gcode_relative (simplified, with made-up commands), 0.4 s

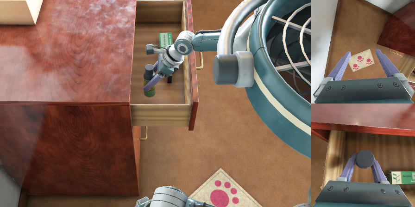R 357 -242 115, 52 -4 -86, -8 -100 0, 41. L 375 303 267, 18 -7 -98, 40 -91 14, 80. Camera 363 490 1044, -3 -57 -82, -100 4 0

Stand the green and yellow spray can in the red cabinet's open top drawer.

T1 G91 G1 X0.4 Y-0.7 Z-40.0 A0.0 B0.0 C0.0 S36.2
